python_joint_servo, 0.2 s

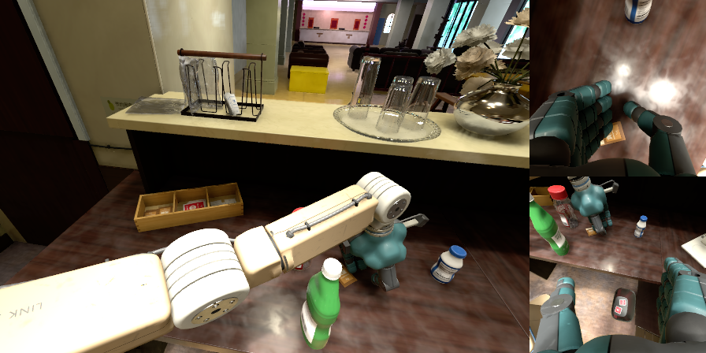R joints 27 73 113 91 -66 76, 591 -307 950, 56 50 -66, 71 -71 6, 156, tips 0 -96 181, 43 93 184, 14 93 184, -14 93 184, -43 93 184. L joints 84 0 28 14 -84 77, 785 -11 798, 26 -12 -96, -56 -83 -5, 20, tips 0 24 180, 43 -22 184, 14 -22 184, -14 -22 184, -43 -22 184. Torso joints 334. Camera 320 -49 1317, 62 55 -56, 68 -73 3
right.servo_j([0.470, 1.280, 1.966, 1.596, -1.150, 1.318])
right.gripper.move(0.156)
right.move_thumb(0.000, -0.096, 0.181)
right.move_index(0.043, 0.093, 0.184)
right.move_middle(0.014, 0.093, 0.184)
right.move_ring(-0.014, 0.093, 0.184)
right.move_little(-0.043, 0.093, 0.184)
left.servo_j([1.471, -0.001, 0.481, 0.241, -1.468, 1.351])
left.gripper.move(0.020)
left.move_thumb(0.000, 0.024, 0.180)
left.move_index(0.043, -0.022, 0.184)
left.move_middle(0.014, -0.022, 0.184)
left.move_ring(-0.014, -0.022, 0.184)
left.move_little(-0.043, -0.022, 0.184)
torso.move(0.334)

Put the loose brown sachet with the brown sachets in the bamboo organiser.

left.servo_j([1.466, -0.001, 0.491, 0.241, -1.472, 1.352])
left.move_thumb(0.000, 0.024, 0.181)
left.move_index(0.043, -0.022, 0.183)
left.move_middle(0.014, -0.022, 0.183)
left.move_ring(-0.014, -0.022, 0.183)
left.move_little(-0.043, -0.021, 0.184)
